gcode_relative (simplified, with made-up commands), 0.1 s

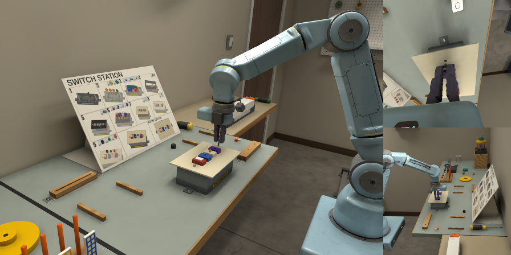R 478 155 104, 0 -1 -100, -100 -2 0, 8. Camera 125 903 437, 49 -80 -34, -84 -54 5

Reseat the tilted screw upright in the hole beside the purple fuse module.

G91 G1 X-1.2 Y-0.1 Z-2.0 A-0.3 B-0.1 C0.0 S0.3
